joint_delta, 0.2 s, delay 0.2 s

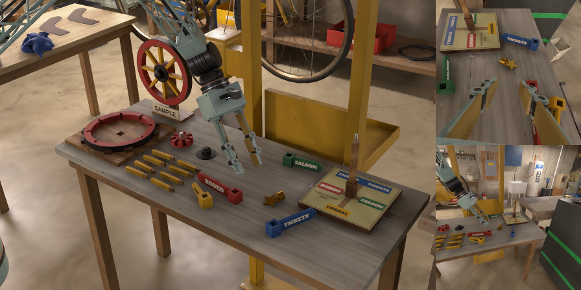R joints 26 51 98 120 -39 128, 721 -536 90, -12 -55 -83, -98 22 0, 56. Torso joints 145. Base. Camera -330 -1364 970, 64 57 -52, 64 -76 -5

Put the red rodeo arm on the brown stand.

R508476583397547570500
